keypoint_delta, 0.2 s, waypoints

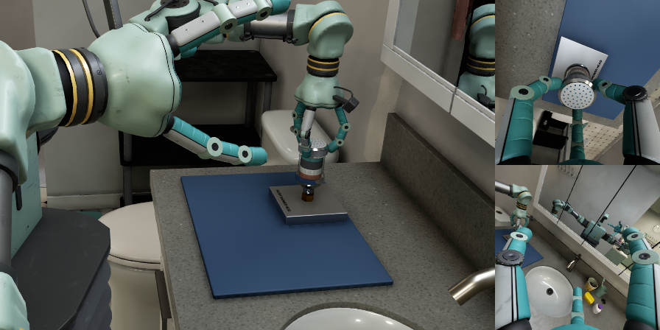R 0 188 598, 76 7 64, 64 1 -77, 142, tips 0 -82 147, 71 41 147, -71 41 147. L 165 523 1211, 0 100 0, -44 -1 -90, 53, tips 0 35 146, 31 -17 146, -29 -17 146. Base. Camera 675, 3 43 90, 100 -6 0

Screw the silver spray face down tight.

R500500500500500500500500500 L500499500502499514497499485t500487496i483509494m516510494 B500500499
